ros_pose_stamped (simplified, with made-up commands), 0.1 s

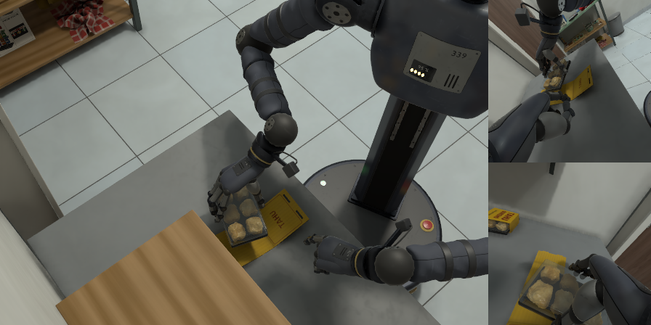R 441 -288 87, 28 15 -95, 70 -71 10, 91, tips 14 -10 124, 21 99 126, 4 94 126, -13 94 122, -27 100 105. L 467 -55 81, -1 -9 -100, 14 99 -9, 0, tips 32 -78 94, 29 -110 121, 5 -40 64, -10 -38 59, -22 -38 55. Base. Camera 988 -32 1309, -47 -21 -86, -43 90 1
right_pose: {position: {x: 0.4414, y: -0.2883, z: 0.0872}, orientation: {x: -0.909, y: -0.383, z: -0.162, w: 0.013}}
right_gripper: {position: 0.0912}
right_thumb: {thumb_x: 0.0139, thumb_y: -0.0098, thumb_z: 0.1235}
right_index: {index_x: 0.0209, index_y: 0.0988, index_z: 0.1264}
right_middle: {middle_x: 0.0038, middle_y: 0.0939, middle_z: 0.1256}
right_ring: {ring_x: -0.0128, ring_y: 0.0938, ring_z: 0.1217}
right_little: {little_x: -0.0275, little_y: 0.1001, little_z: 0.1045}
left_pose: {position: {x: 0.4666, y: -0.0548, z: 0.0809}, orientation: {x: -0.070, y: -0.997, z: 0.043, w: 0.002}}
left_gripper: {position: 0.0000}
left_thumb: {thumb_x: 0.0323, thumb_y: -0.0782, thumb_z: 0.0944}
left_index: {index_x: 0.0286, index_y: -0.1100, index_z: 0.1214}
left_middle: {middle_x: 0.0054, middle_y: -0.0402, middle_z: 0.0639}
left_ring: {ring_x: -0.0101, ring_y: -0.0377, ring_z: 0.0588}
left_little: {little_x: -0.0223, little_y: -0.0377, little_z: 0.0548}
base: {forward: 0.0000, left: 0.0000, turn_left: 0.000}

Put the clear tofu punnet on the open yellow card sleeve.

right_pose: {position: {x: 0.4135, y: -0.2411, z: 0.0859}, orientation: {x: -0.879, y: -0.448, z: -0.161, w: 0.031}}
right_gripper: {position: 0.0762}
right_thumb: {thumb_x: 0.0134, thumb_y: 0.0027, thumb_z: 0.1263}
right_index: {index_x: 0.0208, index_y: 0.0940, index_z: 0.1274}
right_middle: {middle_x: 0.0041, middle_y: 0.0888, middle_z: 0.1253}
right_ring: {ring_x: -0.0126, ring_y: 0.0905, ring_z: 0.1218}
right_little: {little_x: -0.0277, little_y: 0.0991, little_z: 0.1053}
left_pose: {position: {x: 0.4668, y: -0.0545, z: 0.0810}, orientation: {x: -0.070, y: -0.997, z: 0.043, w: 0.002}}
left_gripper: {position: 0.0004}
left_thumb: {thumb_x: 0.0327, thumb_y: -0.0777, thumb_z: 0.0945}
left_index: {index_x: 0.0283, index_y: -0.1099, index_z: 0.1216}
left_middle: {middle_x: 0.0054, middle_y: -0.0398, middle_z: 0.0634}
left_ring: {ring_x: -0.0100, ring_y: -0.0368, ring_z: 0.0593}
left_little: {little_x: -0.0219, little_y: -0.0374, little_z: 0.0553}
base: {forward: 0.0001, left: 0.0000, turn_left: 0.000}
